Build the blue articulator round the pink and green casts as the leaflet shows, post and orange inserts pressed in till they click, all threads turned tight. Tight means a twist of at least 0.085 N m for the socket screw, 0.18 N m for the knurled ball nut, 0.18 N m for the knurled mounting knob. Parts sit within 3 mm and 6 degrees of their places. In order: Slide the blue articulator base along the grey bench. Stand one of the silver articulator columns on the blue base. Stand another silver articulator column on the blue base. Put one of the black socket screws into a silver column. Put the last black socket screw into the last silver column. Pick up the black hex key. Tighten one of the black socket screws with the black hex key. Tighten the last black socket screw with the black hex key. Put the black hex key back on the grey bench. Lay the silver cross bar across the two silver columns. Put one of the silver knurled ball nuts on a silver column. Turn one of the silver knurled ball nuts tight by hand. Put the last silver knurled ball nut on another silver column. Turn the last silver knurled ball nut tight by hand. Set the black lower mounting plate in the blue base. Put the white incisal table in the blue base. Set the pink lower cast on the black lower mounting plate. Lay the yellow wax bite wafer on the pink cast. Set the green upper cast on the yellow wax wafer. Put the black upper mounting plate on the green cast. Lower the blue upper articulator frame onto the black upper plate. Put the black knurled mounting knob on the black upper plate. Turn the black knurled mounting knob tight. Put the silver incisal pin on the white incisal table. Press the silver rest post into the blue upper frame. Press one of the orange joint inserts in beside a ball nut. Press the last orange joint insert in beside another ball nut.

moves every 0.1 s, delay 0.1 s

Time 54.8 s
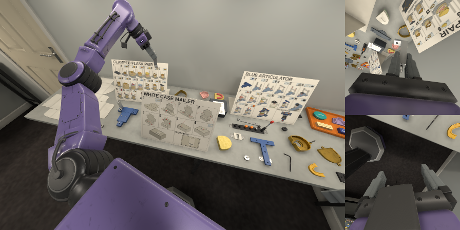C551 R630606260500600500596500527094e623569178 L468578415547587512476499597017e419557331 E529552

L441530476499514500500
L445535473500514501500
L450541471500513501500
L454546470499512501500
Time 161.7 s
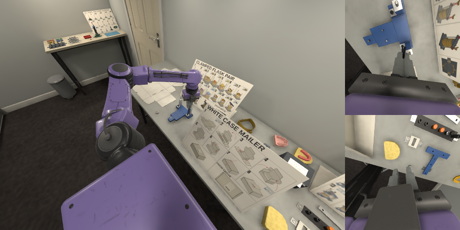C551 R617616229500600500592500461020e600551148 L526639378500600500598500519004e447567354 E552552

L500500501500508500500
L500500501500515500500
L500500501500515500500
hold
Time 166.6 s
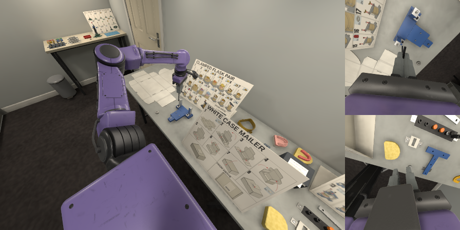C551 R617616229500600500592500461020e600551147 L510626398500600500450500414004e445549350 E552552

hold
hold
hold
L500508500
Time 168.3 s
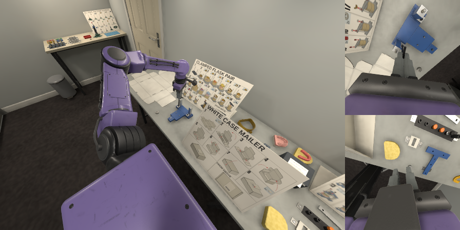C551 R617616229500600500592500461020e600551148 L511637398500600500452500412004e448552351 E552552

L500502500500524499500
L500502499500544499500e493513502
L499502499500560500500
L499502499500570500500
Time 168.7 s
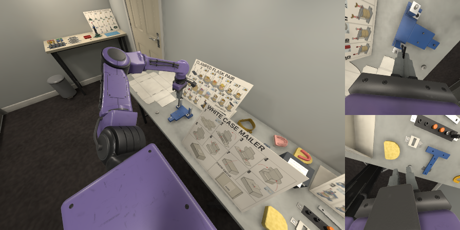C551 R617616229500600500592500461020e600551148 L511637398500600501427500432004e446554352 E552552

L498502500499573500500e493513501
L498502500499574500500
L498502500499575500500
L498502501500575500500
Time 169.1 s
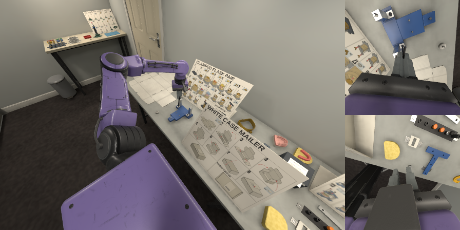C551 R617616229500600500592500461020e600551148 L510637398500600500400500509004e444558352 E552552

L498502501500575500500e495510500
L499502501500575500500
L499502501500575500500
L499502502500575500500
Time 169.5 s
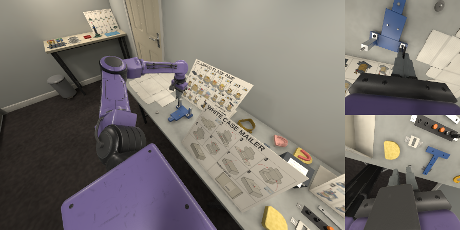C551 R617616229500600500592500461020e600551148 L510637398500600500443500582004e443561352 E552552

L500502502500575500500
L500502502500575500500e499508501
L500502502501575500500
L500502501501575500500
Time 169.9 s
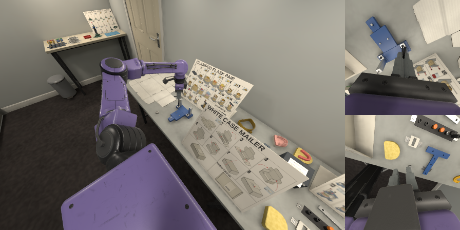C551 R617616229500600500592500461020e600551148 L510637399500600500526500597004e443563352 E552552

L501502501500575500500
L501502501500575500500
L501502501500574500500
L501502501500574500500
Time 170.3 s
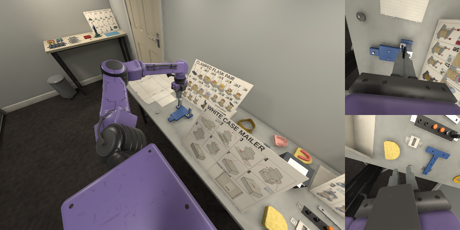C551 R617617229500600500592500461020e600551148 L510637399500600500590500543004e443564352 E552552

L501502500500575500500
L501502500500575500500e498507500
L501502500500573500500
L501502500500562499500
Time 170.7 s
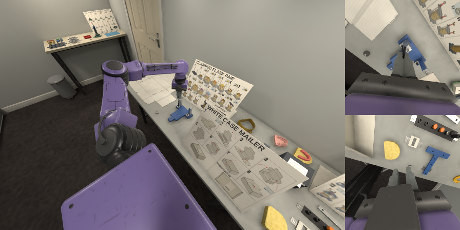C551 R617617229500600500592500461020e600551148 L510637399500600500595500469004e443564353 E552552

L500502500500548499500
L500502500500529499500
hold
hold
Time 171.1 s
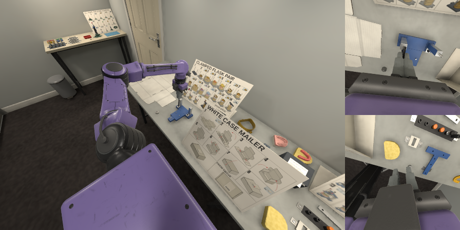C551 R617617229500600500592500461020e600551148 L511637399500600500559500419004e443566353 E552552

hold
L500502500500500500500
L500501500
L500498500500498500500
L500494500500495500500
L500493501500486500500
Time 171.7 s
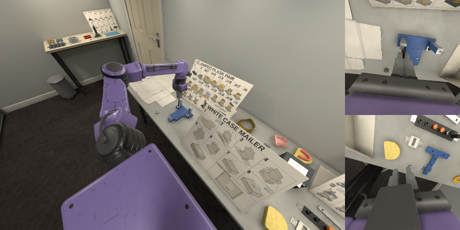C551 R617617229500600500592500461020e600551148 L511637398500600500558500418004e442566352 E552552

L500495500500474500500
L500498501500455500500
L500500501500440500500
L499500501500430500500
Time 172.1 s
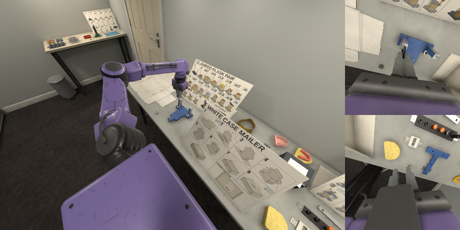C551 R617617229500600500592500461020e600551148 L511636399500600500582500443004e443565352 E552552

L498500500500426500500e500498500
L498500500500425500500
L498500499500425500500
L499500499500425500500
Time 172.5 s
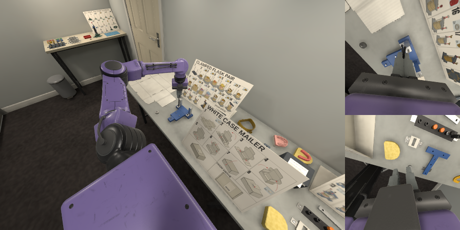C551 R617616229500600500592500461020e600551148 L510636399500600500597500525004e442564352 E552552

L499500499500425500500e500498500
L499500499500424500500
L499500499499424500500
L499500498499424500500
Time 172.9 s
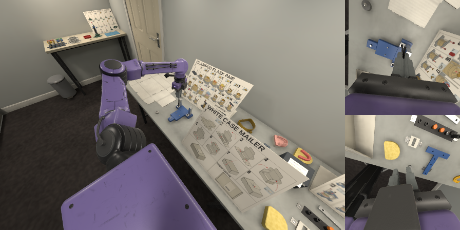C551 R617617229500600500592500461020e600551148 L510636399500600500543500590004e442563352 E552552

L500500498500425500500
L500500498500425500500e501496500
L501500499500425500500
L500500499500425500500
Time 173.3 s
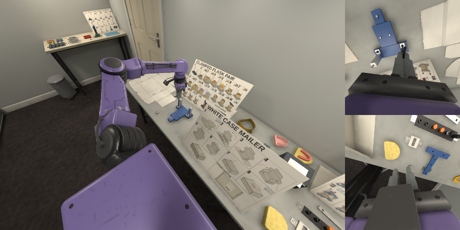C551 R617617229500600500592500461020e600551148 L510636398500600500458500591004e443561352 E552552

L501500499500425500500
L501500499500424500500e504493500
L502500499500424500500
L501500500500424500500
